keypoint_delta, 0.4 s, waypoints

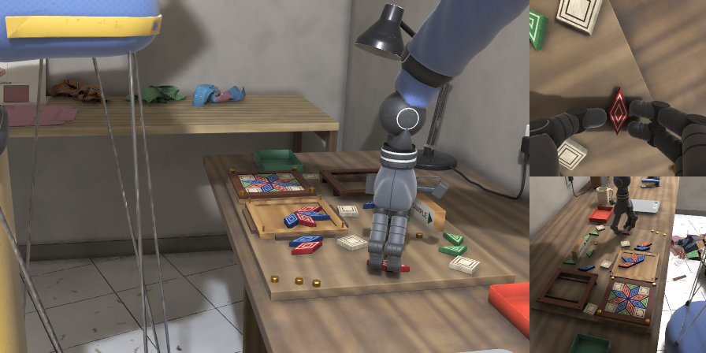R 230 464 984, 0 100 -1, -32 -1 -95, 28, tips 0 -26 159, 15 24 160, -15 24 160. Camera 497, 1 30 95, 100 -3 0

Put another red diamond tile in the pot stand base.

R500505500502501506499501497t500500500i500500500m500500500
